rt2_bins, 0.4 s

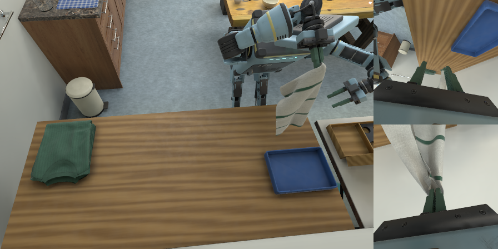R 521 -113 607, 90 0 -43, 0 100 0, 3. L 488 144 305, -2 -71 -71, 100 -2 -1, 45. Base. Camera 1021 -651 1172, -49 7 -87, 12 99 1

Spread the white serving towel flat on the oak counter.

0 128 128 128 128 128 128 242 128 128 128 128 128 128 150 128 128 128
